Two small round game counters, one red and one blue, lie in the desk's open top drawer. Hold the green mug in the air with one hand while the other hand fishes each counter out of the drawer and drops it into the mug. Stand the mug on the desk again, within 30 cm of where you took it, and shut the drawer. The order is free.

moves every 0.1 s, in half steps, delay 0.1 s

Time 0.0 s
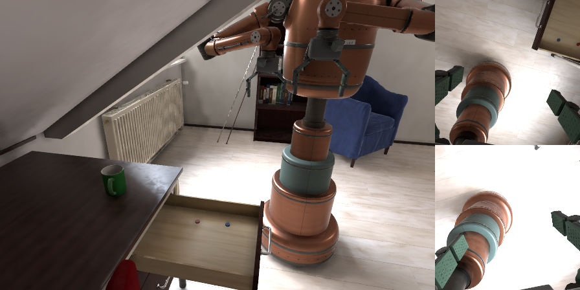C525 R557578553500600500402500520138e489526605 L589555475500600500402500520138e678498480

hold
R500502500 L500502500
R500506500e494496494 L500506500e500510500
R500514500e490496493 L500514500e499522501
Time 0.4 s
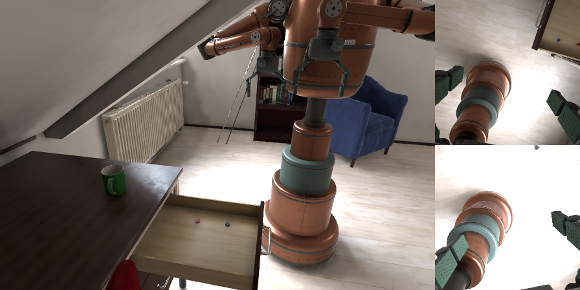C525 R557578553500600500402500520138e489526605 L589556475500600500402500520138e678499480

R500522500e490504490 L501522501e499534501
R501530499e496522496 L500530500e499542501
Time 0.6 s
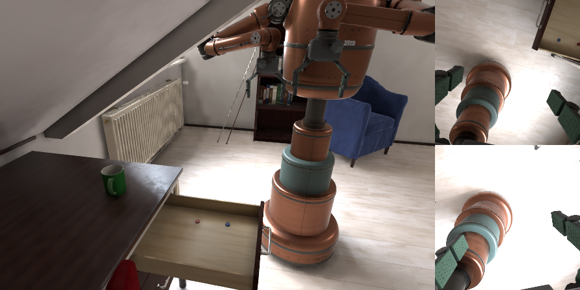C525 R557580552500600500402500520138e488526604 L589558475500600500402500520138e678501480

R500540500e501544501 L501540501e500550500
R500548500e507564504 L501548501e499558499
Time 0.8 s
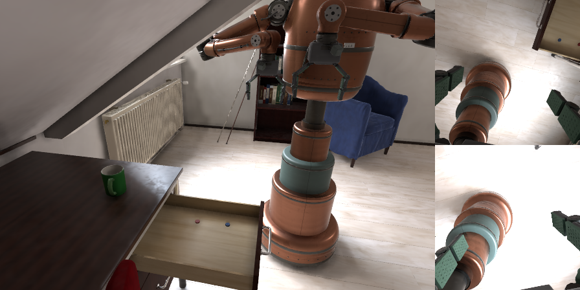C525 R557582552500600500402500520138e488528604 L589560475500600500402500520138e678505480

R500556500e508574506 L501556501e499566499
R500564500e507572504 L500564500e499572499
